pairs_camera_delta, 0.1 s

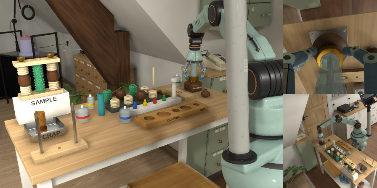R 290 -99 1527, 2 94 33, -6 33 -94, 62, tips 0 -39 147, 34 19 146, -34 20 147. Base. Camera 482, -1 -95 -33

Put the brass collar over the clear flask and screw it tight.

position x=+0 y=+0 z=+0 rotation rx=+0.0 ry=+0.3 rz=+0.1 grip=-8 thumb thumb_x=+0 thumb_y=+6 thumb_z=+0 index index_x=-5 index_y=-2 index_z=+1 middle middle_x=+5 middle_y=-3 middle_z=+0
